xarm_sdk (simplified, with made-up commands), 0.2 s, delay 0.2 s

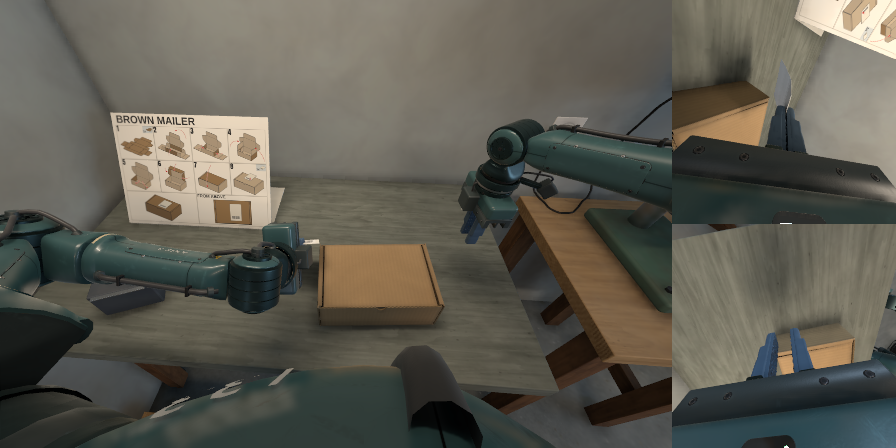R 558 -145 156, 0 0 -100, -96 -28 1, 18. L 430 186 164, 80 9 -60, 57 21 79, 0. Base. Head 15 46. Camera 107 21 588, 67 18 -72, 26 -96 0
right.set_servo_cartesian([558.0, -144.7, 156.0, 179.7, 0.0, -73.8])
right.set_gripper_position(141)
left.set_servo_cartesian([430.0, 186.1, 164.5, 127.1, 6.6, 101.3])
left.set_gripper_position(2)
base.move(0.0, 0.0, 0.0)
head.move(15.2, 45.9)

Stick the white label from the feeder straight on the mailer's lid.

right.set_servo_cartesian([557.8, -144.5, 156.6, 179.7, 0.0, -73.8])
left.set_servo_cartesian([450.7, 69.1, 178.7, 129.0, 7.0, 97.9])
left.set_gripper_position(1)
